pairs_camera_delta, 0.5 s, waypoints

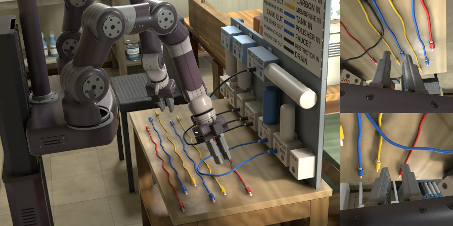R 160 137 1687, 39 91 12, 79 -40 47, 22. L -9 -21 1963, 21 67 71, -94 -7 34, 22. Base. Camera 903, -6 -91 -40

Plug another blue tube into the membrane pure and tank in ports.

R: position x=-121 y=+40 z=-13 rotation rx=-2.0 ry=+18.8 rz=+15.5 | L: position x=-71 y=-7 z=+151 rotation rx=-1.0 ry=-21.2 rz=-9.2 | base forward=+0 left=+0 turn_left=+0.0
